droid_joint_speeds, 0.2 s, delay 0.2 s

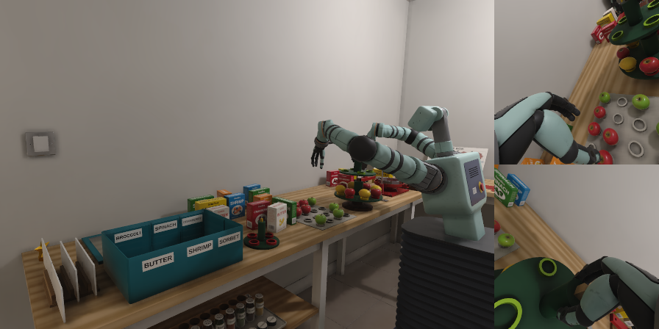R joints 119 58 -71 110 114 -111 118, 526 -77 262, 0 0 -100, 100 -6 0, 36, tips 13 13 104, 18 61 105, 3 61 105. L joints 122 98 -87 107 131 -74 26, 522 302 271, 0 0 -100, -86 50 0, 57, tips 13 -4 104, 18 -74 106, 4 -74 106. Torso joints 155. Base. Camera -306 1463 479, 75 -64 -15, -65 -76 1

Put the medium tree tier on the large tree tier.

[-0.03, -0.05, -0.03, 0.09, -0.06, 0.05, 0.11, 0.74, 0.000, 0.000, 0.000, 0.000, 0.000, 0.000, 0.000, 0.000, 0.000, 0.00, 0.00, 0.00, 0.00, 0.00, 0.00, 0.00, 0.29, 0.000, 0.000, 0.000, 0.000, 0.000, 0.000, 0.000, 0.000, 0.000, 0.000, 0.000, 0.000, 0.00]
